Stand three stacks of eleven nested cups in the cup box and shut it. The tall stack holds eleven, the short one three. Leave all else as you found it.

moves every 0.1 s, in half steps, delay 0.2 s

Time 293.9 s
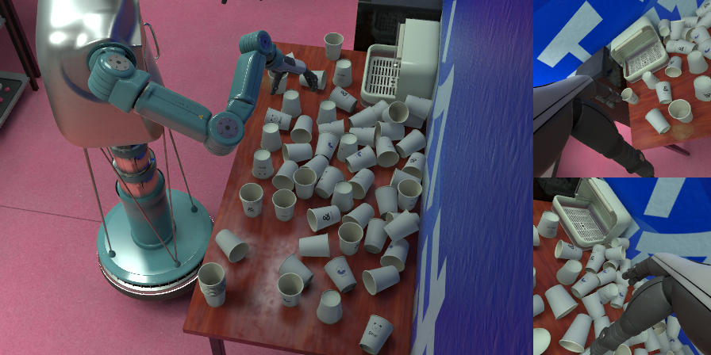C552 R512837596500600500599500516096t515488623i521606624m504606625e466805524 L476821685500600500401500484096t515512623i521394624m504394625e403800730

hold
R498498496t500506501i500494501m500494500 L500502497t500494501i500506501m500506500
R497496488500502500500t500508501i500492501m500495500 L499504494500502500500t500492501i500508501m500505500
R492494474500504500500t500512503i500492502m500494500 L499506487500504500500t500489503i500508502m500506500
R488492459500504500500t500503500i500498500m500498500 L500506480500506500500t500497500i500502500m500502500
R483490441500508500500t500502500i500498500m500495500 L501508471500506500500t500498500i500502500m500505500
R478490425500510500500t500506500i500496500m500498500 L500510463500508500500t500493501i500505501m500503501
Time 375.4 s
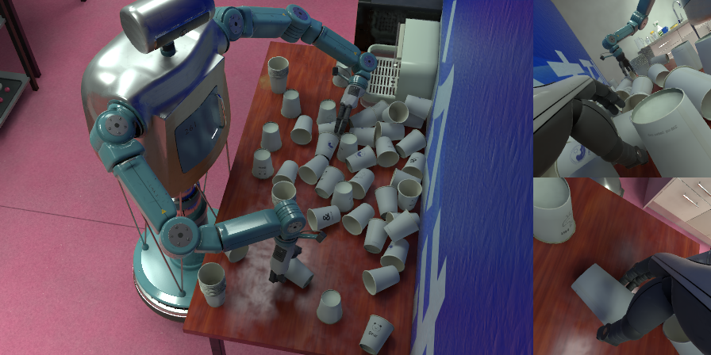C552 R507895481525589539445546431070t515505624i521590626m504589626e440830464 L551895611469583454515552584071t515496625i521410626m504411625e515831662

R500500500499502502500t500501500 Lt500501500i500499500m501500500
Rt500502500 Lt500498500i500501500m500501500
R502498501500500500500t500503500i500499500m500499500 Lt500499500m500499500
R500498500i500499500m500497500 Li500501500m500501500
R500500500t500505500i500496500m500495500 L502502501m500502500
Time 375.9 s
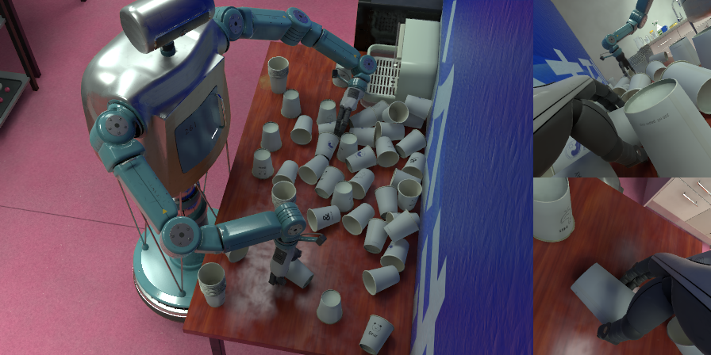C552 R507897481524589539444545431068t515506624i521590626m504589626e440831465 L551897611469584454515552584069t515495625i521411626m504412625e515832661

R500502500m500495500 L502504501t500496500i500504500m500505500
Ri500496500m500495500 Lm500505500
R500502500t500499500i500496500m500500499 Lm500504500
Ri500496500 Lt500497500i500504500m500501500
Rt500502500i500500499m500499500 Lt500501500i500499500
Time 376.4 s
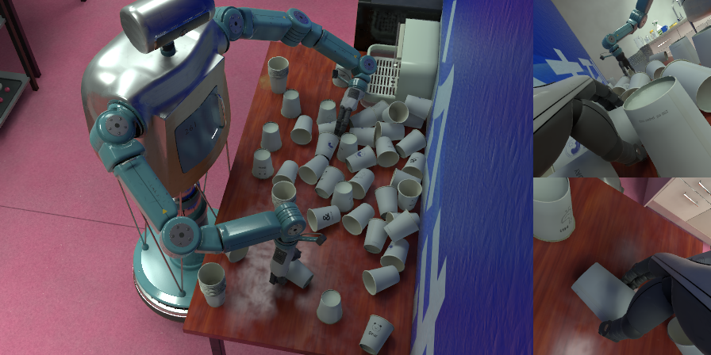C552 R507897481524589539444546431060t515510624i521586626m504585626e440831464 L551897611469583454515552584062t515492625i521414626m504416625e515832660

R500498500t500504500i500501500m500498500 L500496500t500498500i500501500m500501500
R500484500 L500476500
R500468503503502502500i500499500 L499454502
R499460512509504504500m500498500 L497432508500500497500m500502500
R499456519516506509500 L491420513499500492500
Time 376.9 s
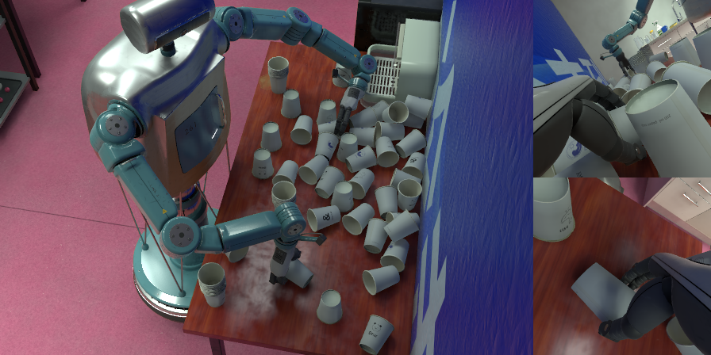C552 R507896481524589539444546431059t515510624i521585625m504584625e440831464 L551895611469584454515552584060t515492625i521416626m504417625e515831662

R500452527523510512500t500503500 L477414525497502483500
R499450536528512515500e520480502 L466414537494504474500
R498450540532514518500e523470499 L457420546493506468500i500501500
R499448539533514519500e521464498 L452428549493508465500t500497500
R499446539533514519500e520462497 L451436554494508464500e480354508
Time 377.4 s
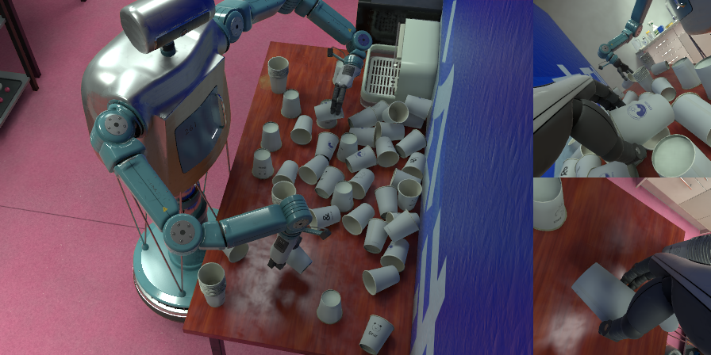C552 R506883488520583552435551443058t515510624i521584625m504584625e443826464 L547875616480586453523550583060t515491625i521416626m504417625e510809678

R498446540533514516500e517464497 L452442557494508461500e464378501
R498446540533514516500e513472499 L451448558494508461500
R498448540534514517500e512478501 L451456558492508463500
R498450540533514519500e510484503 L450462555492508463500m500502500
R498450540532514518500e506494505 L451466554494508461500
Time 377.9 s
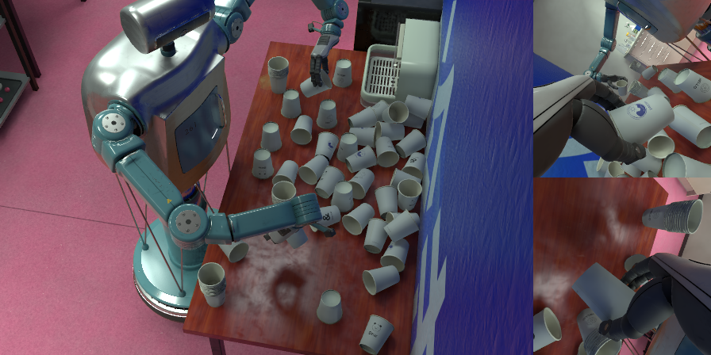C552 R506868499516567572421552469058t515511624i521584625m504584625e447817463 L535858630507586450544542579059t515491625i521416626m504417625e502772681

R497454542533514516500 L450470555494508461500
R497458542534514517500 L452476557494508464500
R497464542533514519500 L452480557494508464500
R497466542532514518500 L452484557495508462500
R495472541533514516500 L452490557494508461500
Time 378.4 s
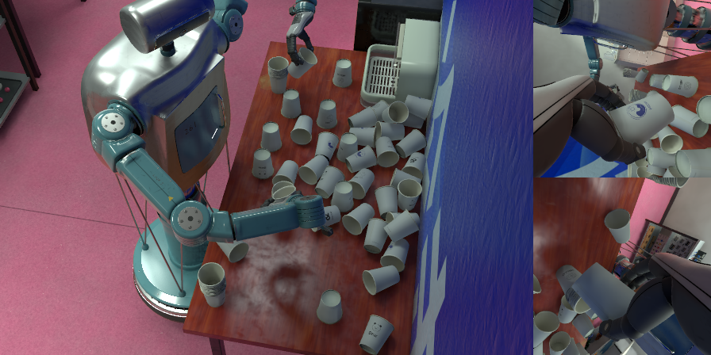C552 R505855511517546587410543495058t515511624i521584625m504584625e449817464 L522849645533576444562528574058t515491625i521417626m504418626e487759682

R495480541533514516500 L452496557494508461500
R497490542534514517500 L453502555495508462500
R496496544532514518500 L454506553494506464500
R495506541530514517500m500497500 L459512550495506466500
R496514536527512514500 L466518544497506470500
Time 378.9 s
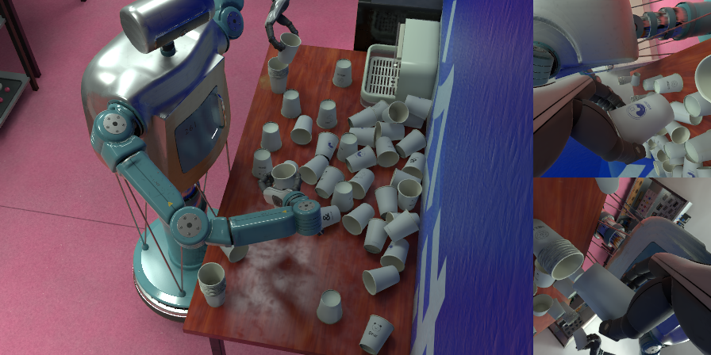C552 R504847523524521595405526518058t515511624i521584625m504583625e447824466 L510846660553557437573507568058t515491625i521417626m504418626e473758685

R498524526520508510500 L476526530498504479500
R499532514513506507500 L486534517498502489500
R500542507 L494542508501502496500
R499546502503500500500 L498542503
R499530502 L500528500
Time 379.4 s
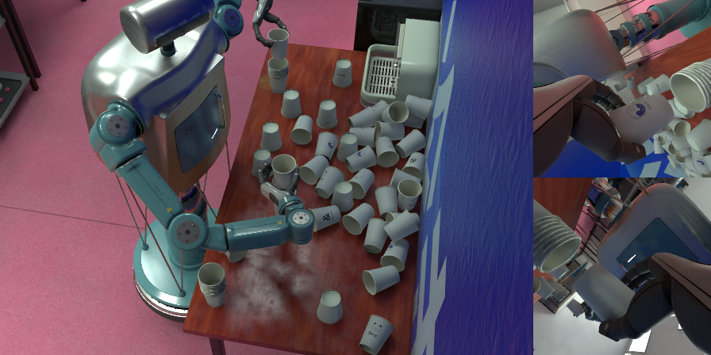C552 R504851531531505595405509531057t516511624i521584625m504583626e444834470 L502851669562541433575492565058t515490625i521417626m504418626e467766689

R500510500
hold
hold
R500512500 L500512500
R500524500 L500526500
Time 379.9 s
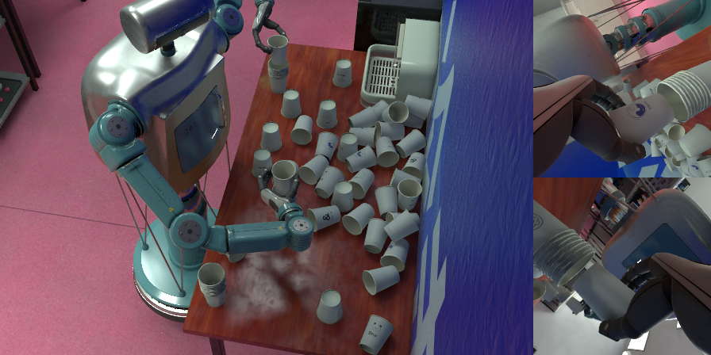C552 R504857531532503595405509531057t516511624i521584625m504583626e444836472 L502857670562541433576491565058t515490625i521417626m504418626e469771691

R500536500 L502538501
R501544498499500502500 L500546500
R501544498 L500546500
R500536500 L500540500
R500526500t499503499i500498500 L500530500
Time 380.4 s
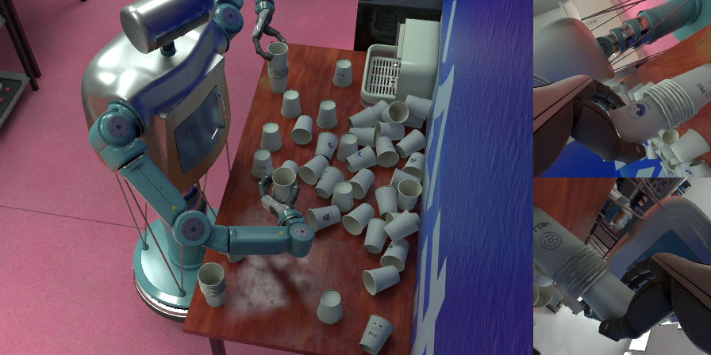C552 R504866531531504595405509531057t516511624i521584625m504583626e445838475 L502865670562541433576491565058t515490625i521417626m504418626e472777692

R500518500 L500520500
R500510500
hold
hold
hold
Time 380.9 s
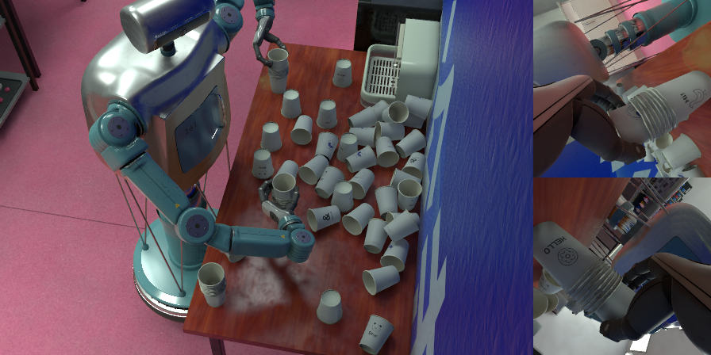C552 R504871531531504595405509531056t515511624i521583625m504582626e447839479 L502871670562541433576491565058t515490625i521417626m504418626e475782693

Rt500502500i500499500m500499500 Lt499499500m500501500
Rt500499500i500501500m500501500 Lt500501500m500501500
Li500499500m500499500
Rt500498500i500502500m500502500 Lt500502500i500498500m500498500
Rt500497500i500503500m500502500 Lt500502500i500497500m500497500
Rt500497500i500503500m500503500 Lt500503500i500496500m500496500
Rt500492500i500508500m500508500 Lt500509500i500491500m500490500
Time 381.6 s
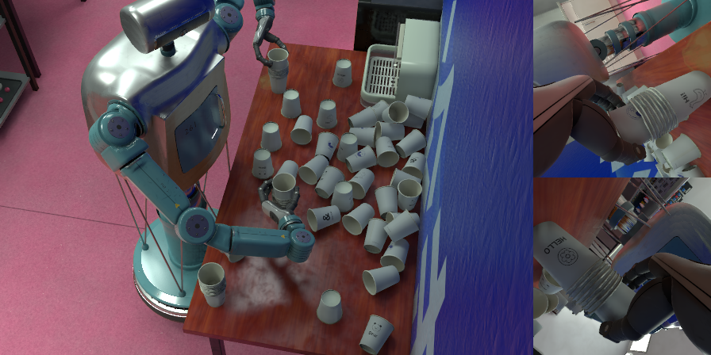C552 R504871531531504595405509531059t515510624i521584625m504584626e447839479 L502871670562541433576491565061t515492625i521416626m504417626e475782693

Rt500490501i500509500m500510500 Li500491500m500490500
hold
hold
hold
hold
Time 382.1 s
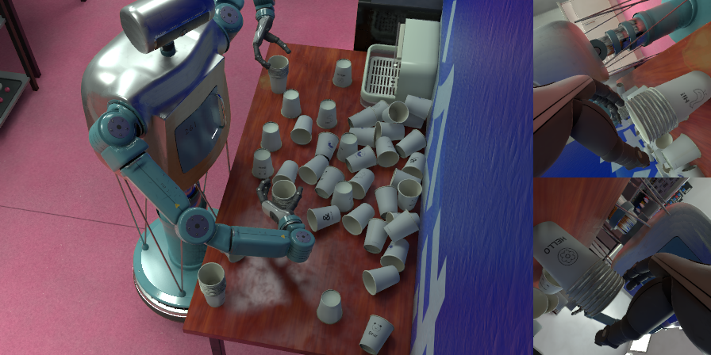C552 R504871531531504595405509531081t515498625i521594625m504595626e447839479 L502871670562541433576491565080t515501625i521405626m504405626e475782693

R500492500 L500494500
R500480500 L500480500
R503474500499502502500 L501472496502502501500
R507478497495508506500 L504472484509506501500
R512480494492514514500 L511476468518510503500
R516480492489520522500 L517474453526514504500
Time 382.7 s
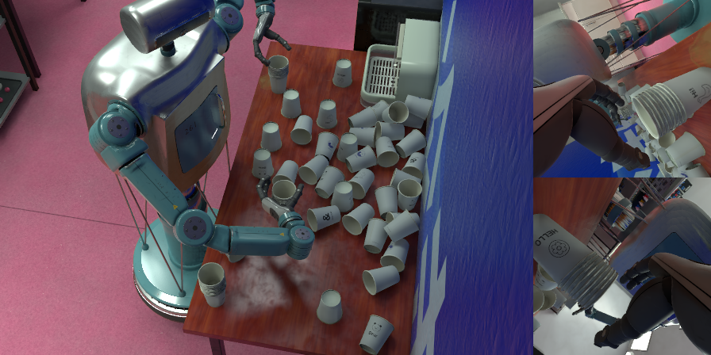C552 R504867531533505594406508532082t515498625i521595625m504595626e446839477 L502867669561542433576491564081t515501625i521405626m504405626e474779693

R520480492486522527500 L518478444531518505500
R523482492485524528500 L519486442534520505500
R523484492484524526500 L519496442534520505500
R523488492484524526500 L519502440533518506500
R523492492486524527500 L519508440533518506500
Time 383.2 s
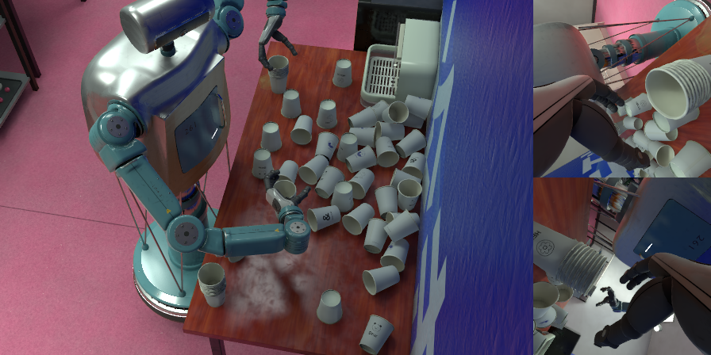C552 R510863529547525585413493550082t515498625i521595625m504595626e442836470 L506863656549562439586479547081t515501625i521405626m504405626e475763687

R523494492486524527500 L520514441533520506500
R523498492486524527500 L520520441534520505500
R523502492486524527500 L520524438534520505500
R525508493485524528500 L520526438534518505500
R525512493485524528500 L520526438533518506500
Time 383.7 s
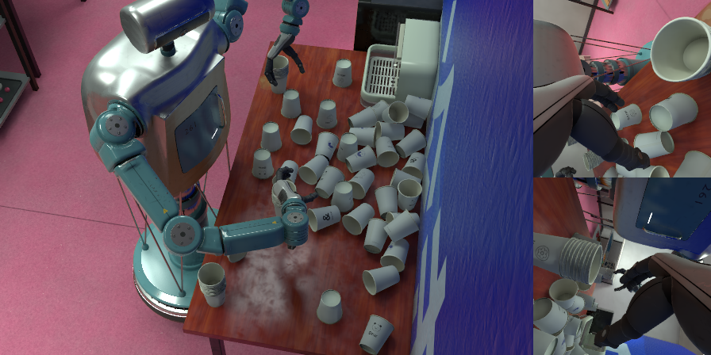C552 R516862526555549568430482569082t515498625i521595625m504595626e441831466 L511867641535582454593473523081t515501625i521405626m504405626e489755678

R525518493484524526500 L520526438533518506500
R525524493484524526500 L520528438534518505500
R525532493486524527500 L518530437534520505500
R526540494486524527500 L517530436533520506500e579522362
R525546493485522524500 L515528435533520506500e560530373
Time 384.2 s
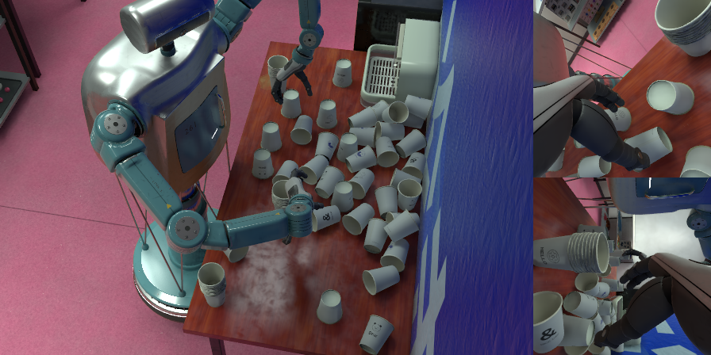C552 R523868524552571547453479585082t515498625i521595625m504595626e444826465 L516875625525594477597474498081t515501625i521405626m504405626e517755656

R518548496490516517500 L515526435533518506500e544538391
R510546497495510511500 L514522443528516505500e533544427
R504542498 L512516457520512502500e522540466
R502528501497502500500 L508510476512508501500e513530485
R499514502 Le505512496
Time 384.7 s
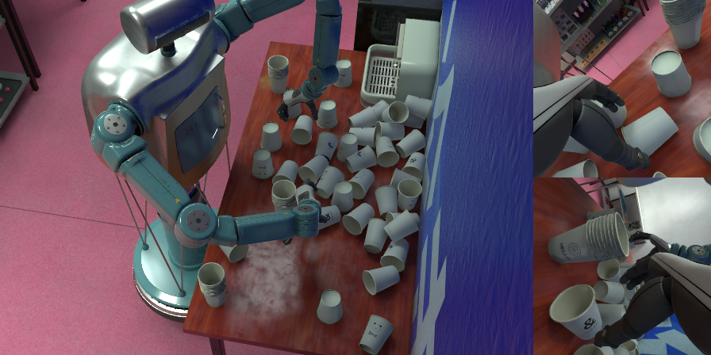C552 R528881521545583533470480593082t515498625i521595625m504595626e450826470 L520882610517599502595484475081t515501625i521405626m504405626e533764625

L501500498
L500500500
hold
R500510500t500503500i500494500m500495500 L500510500t500496500i500503500m500505500e504510505
R500530500 L500530500e511532508
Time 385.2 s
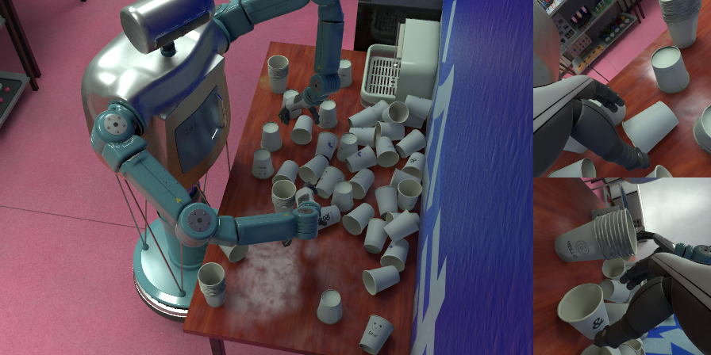C552 R527883522546583531470481594082t515498625i521595625m504595626e450827471 L521883608517598505595485472081t515501625i521405626m504405626e534767623

R499544502502502501500t500503500i500494500 L500544500502500501500i500503500e516550504
R499550502t500503500m500496500 L499550502t500497500i500503500m500503500e517552507
R500546500t500503500 L499546502t500497500i500503500e510550507
R500536500t500503500 L500536500i500503500e508540506
R502520501t500499500e503502510 L500520500i501500500m500501500e504522505
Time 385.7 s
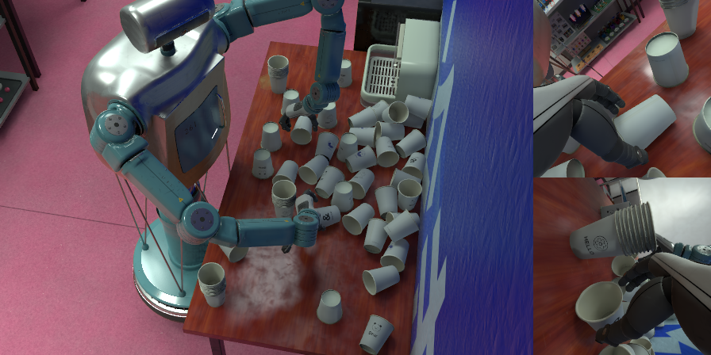C552 R527893522545583532471480594071t515502625i521588625m504589626e450831475 L520893608516599505595486472072t515497625i521409626m504411626e537776624

Rt500501500i500498500m500499500 L500508500t500498500i501500500m500502500e502508501
R500500500i500500501m500500499 Lt500501500i500499500m500500499
Rt500501500i500499500 Lt500498500i500501500m500501500
Rt500501500i500499500m500499500 Lt500500499m500499500
Lt500498500i499500500m500501500
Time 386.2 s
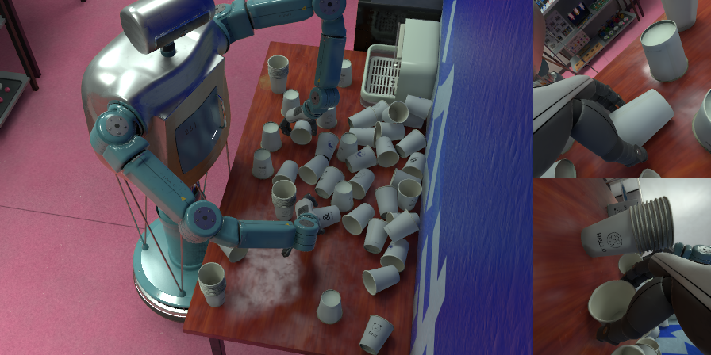C552 R527897522546583532471480594068t515504625i521587626m504587625e451833477 L520896608516598505595486472068t515495625i521410626m504412625e538782625

Ri500499500m500498501 Li500501500m500502500
Rt500503500i500495500m500495500 L500502500t500495500i500503500m500505500
R501502498m500495500 Lm500505500e500508510
Rt500503500 L500502500i500503500m500505500
Rt500503500i500499500 Lt500501500i500504500m500500499
R500502500t500501500i500498500
Li500504500m500499500
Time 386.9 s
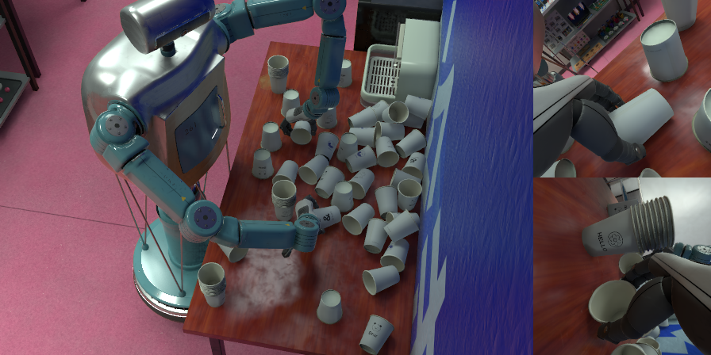C552 R527897522546583532471480594061t515506625i521582625m504582625e451833477 L520897608516598505595486472061t516491624i521414626m504416625e538783626

R500496500t500502500i500497500m500498500 L500498500t500496500i500500499m500501501
R500476500 L500482500e497492518
R500450500 L499464502i500499500m500502500e493482537
R499428502499500502500e497482480 L501446508496498499500i500502500m500502499e485468555
R496412502501502506500e494456464 L504436518490498500500
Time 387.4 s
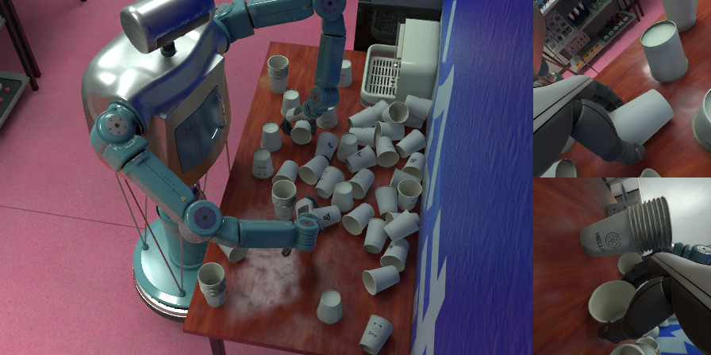C552 R527895522545583532471480594060t515507625i521582625m504581625e451832476 L520895608516598505595486472060t516491624i521416625m504416626e538782627

R492404504500508517500t500503500 L507430535483496500500t500497500i500502500m500502500e459452598
R488402506499512529500 L509426549477494501500i500501500m500502500e437456625
R487412511501510530500 L507434552473494503500e422470631
R486428509500510527500 L502446548473496503500e422476609
R488438506500510527500 L502450548474496501500e423464575
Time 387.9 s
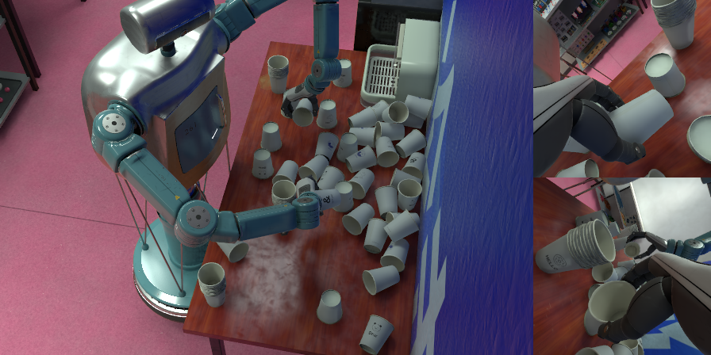C552 R526872522537588529478478595059t515507625i521581626m504581626e450819467 L522878615517598494596482477058t516490624i521416625m504417625e528771651

R488438506499510529500 L501450553472494502500e421444551
R489440509498512533500 L501450560467494501500e417446544
R487444511499514536500 L499452566464492501500e414462544
R486452509499514536500 L494456567463492500500
R486460509499514536500 L490462565462492502500
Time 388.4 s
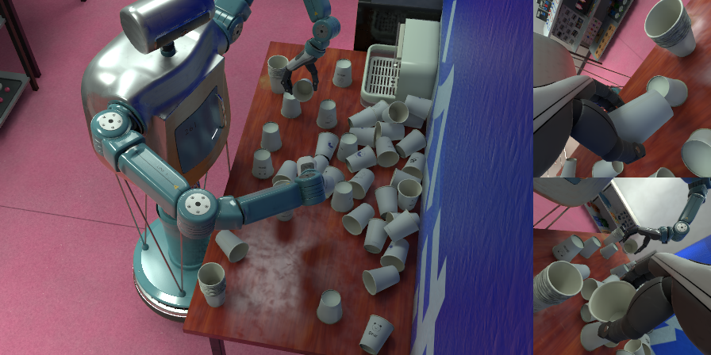C552 R521854525514596525494475597058t515508625i521581626m504581626e453806465 L522864628516593467597479487058t516490624i521416625m504417625e506760672

R486466509499514536500 L487466562462494502500
R486476509500514537500 L484472563462494502500
R486482509500514537500 L480476562463494500500
R486486509499514536500 L477480560463494500500
R484492508498514538500 L475484558462492502500
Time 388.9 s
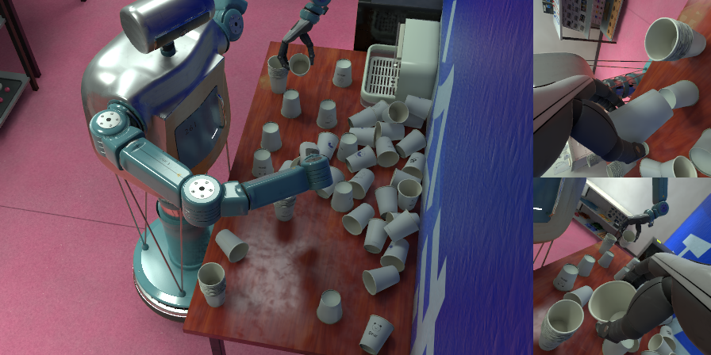C552 R516844527485596524515478596058t515508625i521581625m504581626e457798468 L519853644519576438598478502058t516489624i521416625m504417625e487758681

R484498508499514536500 L473490557462492502500
R485504507499514536500 L469494557462494502500
R485510507499514536500 L464498553462494502500
R486514509499514536500 L463504552463494500500
R484522508499514536500 L463510547466494500500
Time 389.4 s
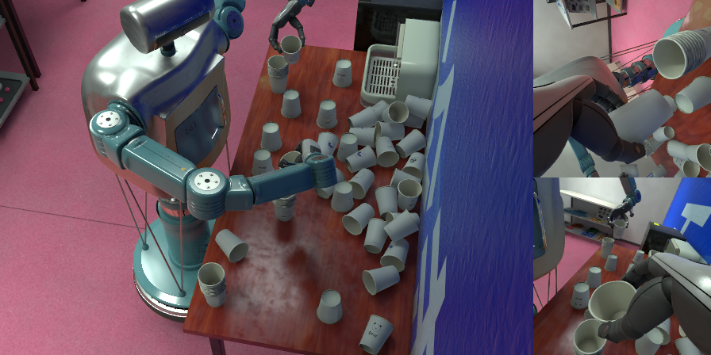C552 R511842529457586526534488593058t515508625i521581625m504581626e460797471 L512848659523549416597482517057t516489624i521416625m504417625e480765687

R484528508499514536500 L466514540469494502500
R485536507499510532500 L475518528479496502500
R489538505500508524500 L484522516487498501500
R493538503499506514500 L493530507
R497534500 L496536502
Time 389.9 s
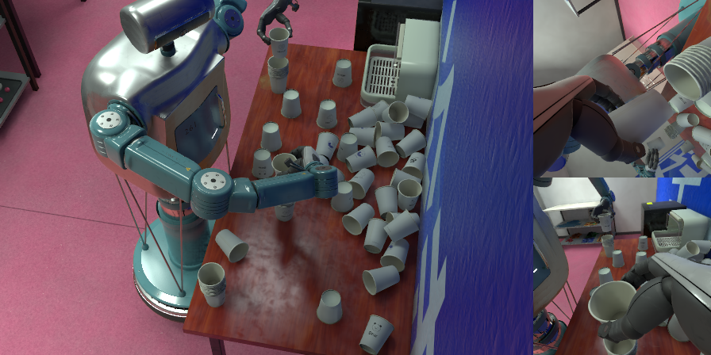C552 R506848532435569532546503589058t515508625i521581625m504581626e462802475 L504849670528523407596489527057t516489624i521416625m504417625e483777690

R500522500 L499526502
L500512500
hold
R500500500
hold
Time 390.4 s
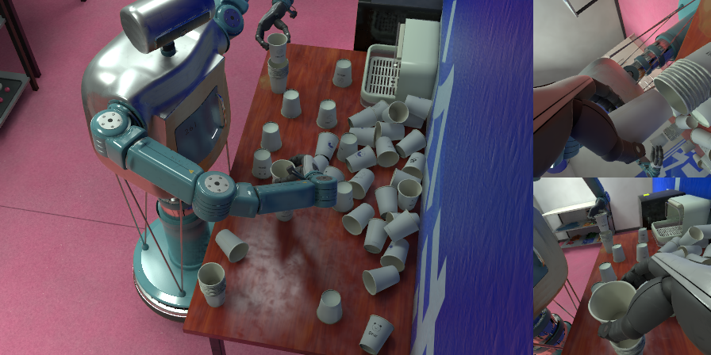C552 R505854532431564534549506587058t515508625i521581625m504581626e462806476 L502856671529521406596490527057t516489624i521416625m504417625e487783690

R502512501 L500510500
R503524500 L501524498
R503538500 L503538500
R503544500 L503544500
R500546500 L500544500e542538486
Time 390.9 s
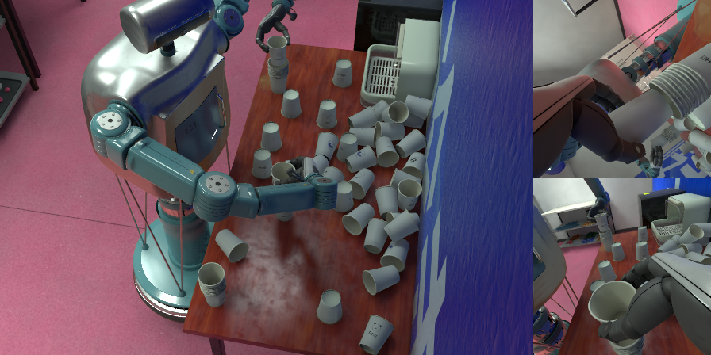C552 R505858532431564534549506587058t515508625i521581625m504581626e462808477 L503859670529521407596490527057t516489624i521416625m504417625e489785690

R500540500 L500538500e539536486
R500530500 L498528499t499497500m500502500e529526487
R500518500 L500520500e519518491
R500510500
hold
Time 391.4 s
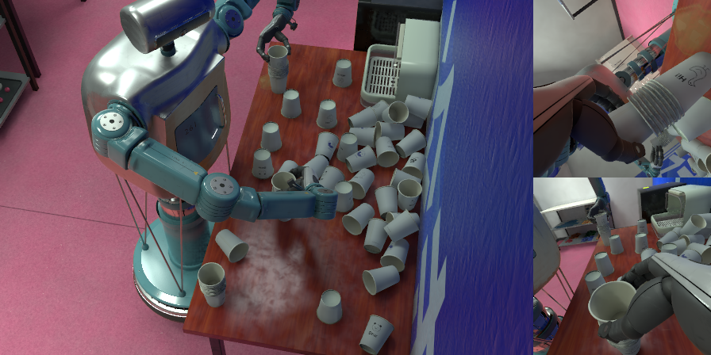C552 R505868532431564534548506587058t515508625i521581625m504581626e463814481 L503869670529521406596490527057t515489624i521416625m504417625e498794687

hold
L500500500
Rt501502500i500498500m500499500 Lt500498500i500501500
Rt500501500i500499500 Lt500499500m500501500
Rt500499500i500501500m500501500 Lt500501500i500499500m500499500
Rt500498500i500502500m500502500 Li500498500m500498500
Rt500498500i500503500m500503500 Lt500502500i500497500m500498500
Rt500497500i500503500m500503500 Lt500503500i500497500m500497500
Rt500495500i500507500m500507500 Lt500506500i500495500m500495500
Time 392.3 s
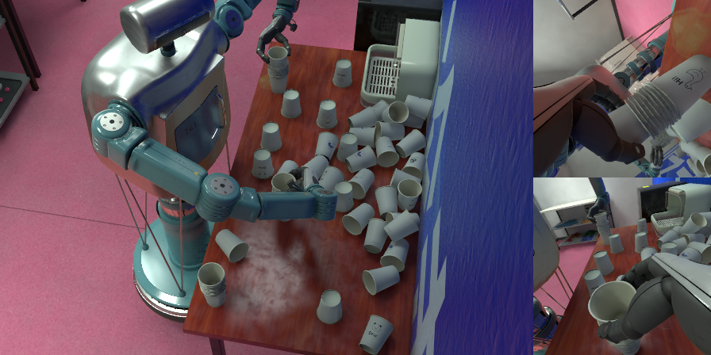C552 R505869532431564534548506587060t515507625i521582626m504581626e463815482 L503870671529521407596490527058t515490624i521416625m504416625e499795686

Rt500490500i500512500m500512500 Lt500511500i500491500m500490500
Rt500493500i500510500 Lt500509500
Rt500497500
hold
hold
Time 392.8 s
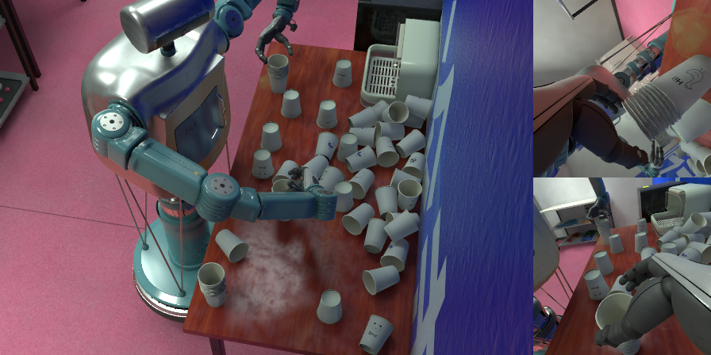C552 R505869532431564534548506587080t515498625i521593626m504593626e463815482 L503870671529521407596490527077t515499625i521407625m504407625e499795686

hold
R500488500 L500488500
R500476500 L500476497
R498470499 L503472490503502500500e484462506
R498470499 L508472476508502499500
R495466494498502499500 L515472452518504498500
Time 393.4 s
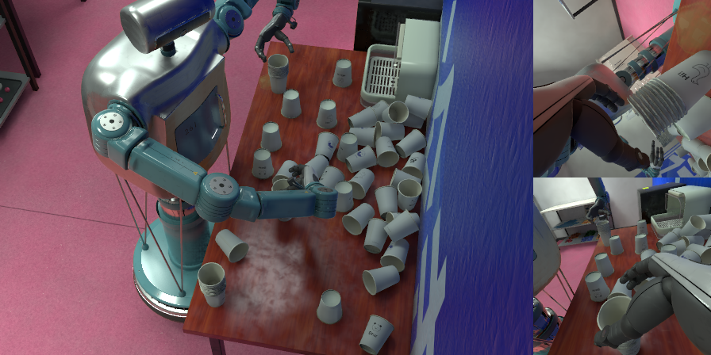C552 R505866532431565534549506587081t515498625i521595626m504595626e463813480 L503867670529521407596490527081t515501624i521405625m504405625e497792687

R488464489498504499500 L521470429526508499500
R480468483497506498500 L524472412532510496500
R475474477495506496500 L526480403537510497500
R468480469495508496500 L524486399538510495500
R463488466494510495500 L519492398538510495500
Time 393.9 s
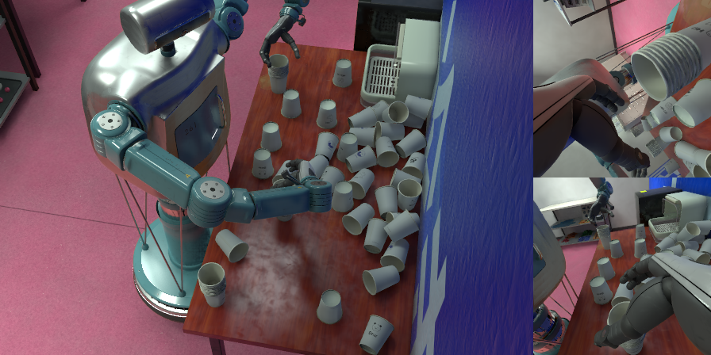C552 R502857529433566534551507586081t515498625i521595626m504595626e460807473 L508860653523541412597483518081t515501624i521405625m504405625e488774688

R460496464494510495500 L515496397537510497500
R458502462494510495500 L513502396537508497500
R458510462494510495500 L510508397537508497500
R458514462493510493500 L508510397537510497500
R463520463493510493500 L503512401535510496500e571538477
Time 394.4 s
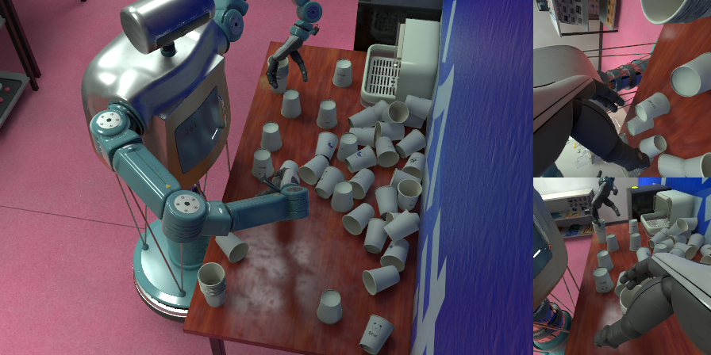C552 R492856520440571536559510580081t515498625i521595626m504595626e447801458 L512861626518569430597476501081t515501624i521405625m504405625e491763682

R463524466494510495500 L499514403534510497500e569586493
R470524473495508496500 L499512420527506497500e555622503
R478520479497506498500 L501510444520504497500e532648511
R482516484497504498500 L502508457515502496500
R482516487497504498500 L502510462515500496500
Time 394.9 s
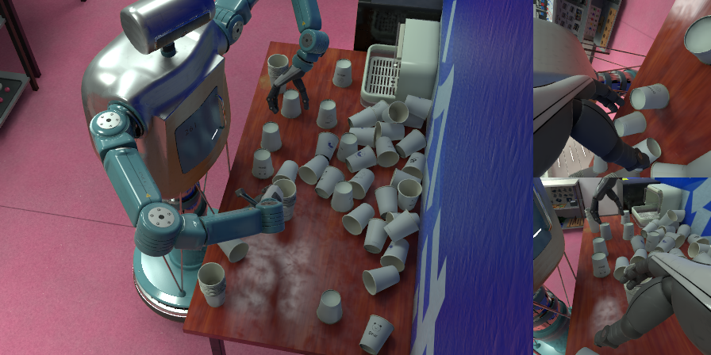C552 R483861511447576537567511574081t515498625i521595626m504595626e433800449 L511865603513586451596476485081t515501624i521405625m504405625e509779678

R483518486497504498500 L501510461515500496500
R481524482497506498500 L497512446520502497500
R471536472495508496500 L492520423527506497500e548624372
R463544466494508495500 L487526402534510497500e564590339
R463546466494508495500 L481530393537512497500e567546329
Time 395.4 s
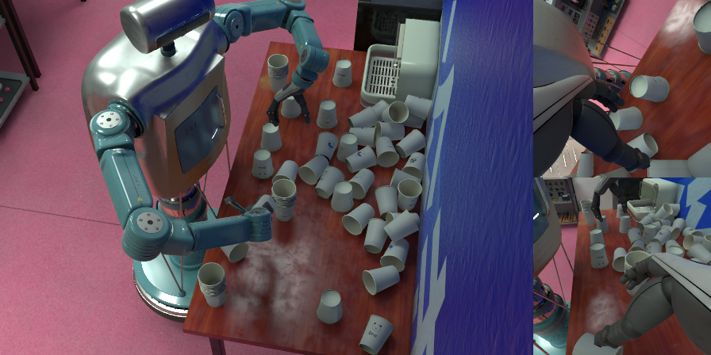C552 R478867507451579537570511570081t515498625i521595626m504595626e426800447 L511868592515593465595477479081t515501624i521405625m504405625e512824670

R468546469494508495500 L479532396538512495500e558512334
R473544476496508495500 L477534405535510496500e543492348
R478538482498506496500 L480538419528508495500e527484374
R487532488497504498500 L484542444518504498500e512486415
R493524493 L491536469510502500500e505490452
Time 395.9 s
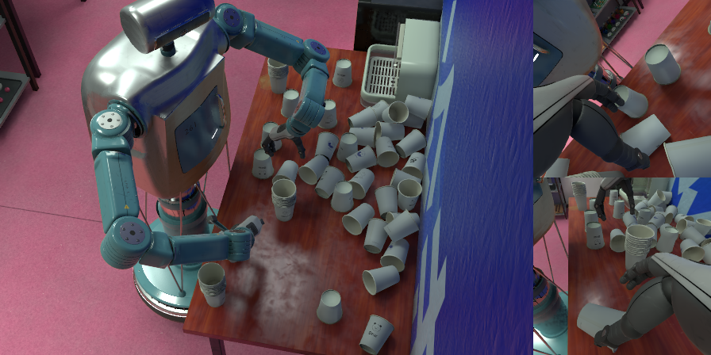C552 R470879499457583537576511564081t515498625i521595626m504595626e415803444 L507877566516599496591484463081t515501624i521405625m504405625e527836627

L497520488503502500500
hold
hold
hold
R502520501t500503500i500496500m500496500 L499520502t500496500i500505500m500504500e502496501
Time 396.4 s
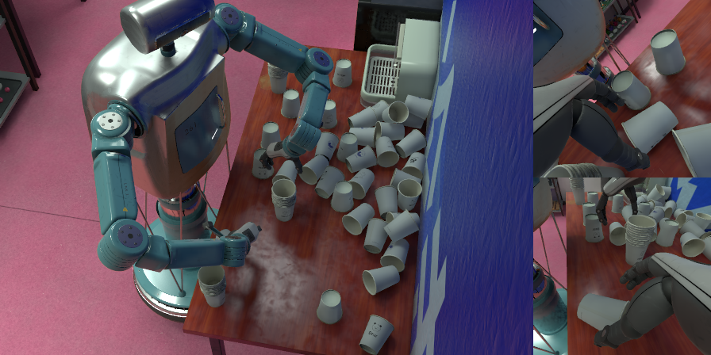C552 R469883497458583536577511563081t515498625i521595626m504595626e413806444 L505883560517598503590485460081t515501624i521405625m504405625e529834614

R502540501500498500500m500495500 L499540502i500506500m500505500e503496500
R500550500t500503500i500496500 L500550500t500496500i500506500m500505500e497504500
R500550500500498500500t500503500i500496500m500496500 L500548500t500496500m500504500
R500540500t500503500 L499540502i500502500m500501500
R500528500t500503500 L500528500t500499500i500501500m500501500
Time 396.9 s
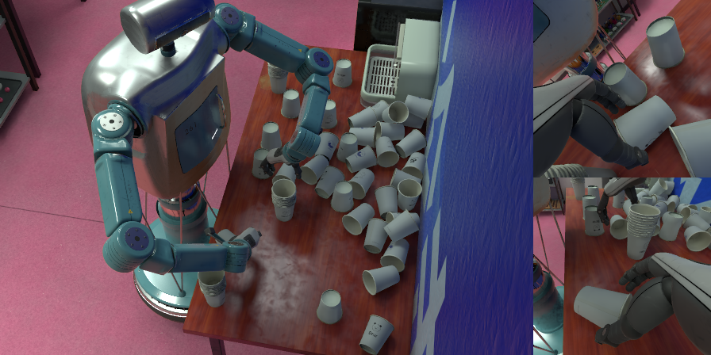C552 R469891497458583536576511564074t515501625i521591626m504590626e415809445 L505891560517598503590485460072t515497625i521411625m504410625e529833614

R500514500t500501500 L500516500t500498500i500502500m500501500
Rt500501500i500499500m500499500 Lt500499500i500499500
Rt500499500i500501500 Li500499500
Rt500502500i500499500 Li500499500
hold
hold
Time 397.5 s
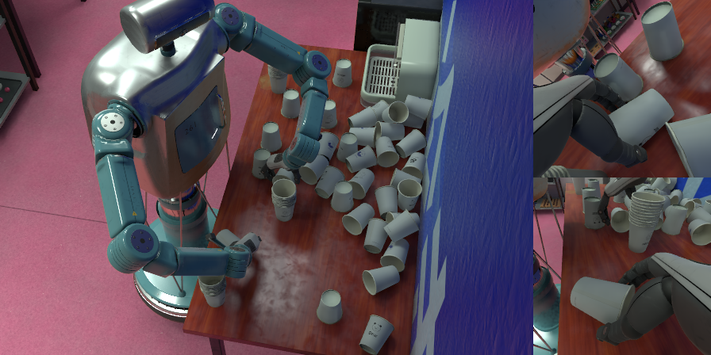C552 R469897498458583535576512564067t515506625i521587626m504588626e417813446 L505896560517598503590485460068t515495624i521412625m504412625e527836614

Rt500500499i500501500
Ri500501500 L501498498
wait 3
R500502500t500507501i500496500m500495500 L500502500t500496500i500506500m500505500
R500504500 L499504502
Ri500496500m500495500 Lt500496500i500506500m500505500
Rt500499500i500496500m500499500 L500502500t500501500m500503500
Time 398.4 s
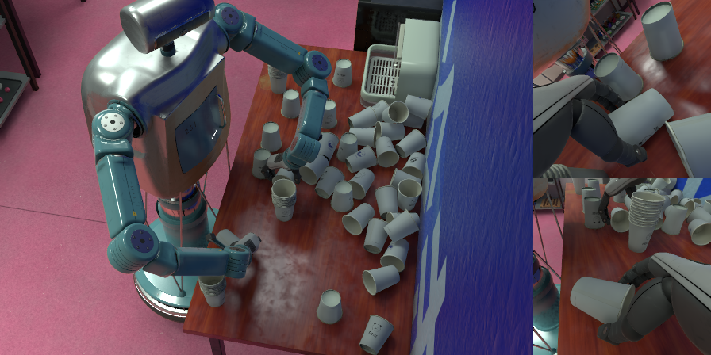C552 R469897497458583535576512564063t515508624i521587626m504585626e417813446 L505896560517598503590485460064t515493625i521415625m504414625e527836614

Rt500502500i500499500 Lt500497500m500501500
Li500501500m500499500
R502498501t500504500m500499500 L500498500t500496500i500501500m500500499
R505486506499494492500 L500482500t500496500i500502500m500501500
R511470513497486483500 L502462504497500500500
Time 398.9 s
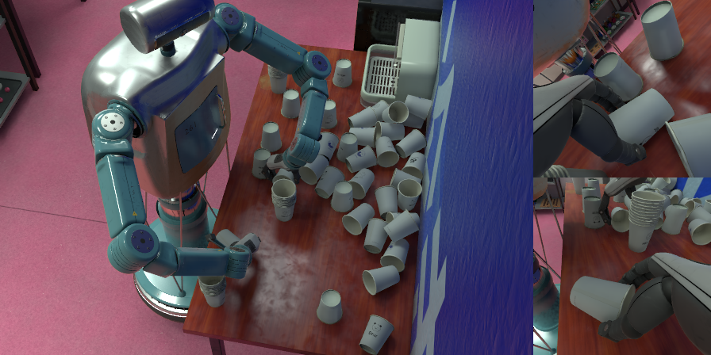C552 R469897498458583535576512564060t515509625i521584626m504584626e417814446 L505897560517598503590485460060t515492624i521417625m504417625e527836614

R516460519496482478500i500499500 L506446516494498501500
R520454524497478473500m500498500 L508440530490498503500
R521452525497476470500 L510436547483498503500
R521450525495476469500 L516434561478496504500
R520446527495476469500 L518436577474494506500
